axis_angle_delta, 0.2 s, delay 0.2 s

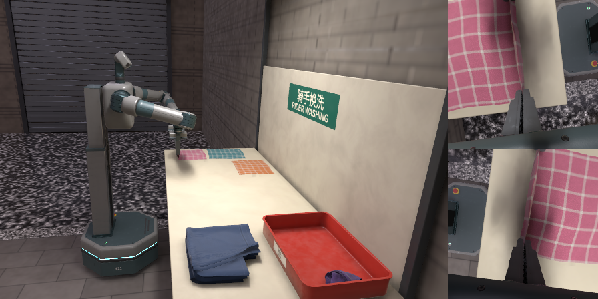R 441 21 48, 0 12 -99, 100 0 0, 2. L 443 217 48, 1 -12 -99, -100 0 0, 2. Base. Camera 304 -2272 775, 20 94 -29, 98 -20 4

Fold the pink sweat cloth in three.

right position: 3.1 0.0 0.2; rotation: 0.55 -0.83 0.06 0.3; gripper: 0.1
left position: 3.2 0.0 0.3; gripper: 0.0
base: 0.0 0.0 0.0
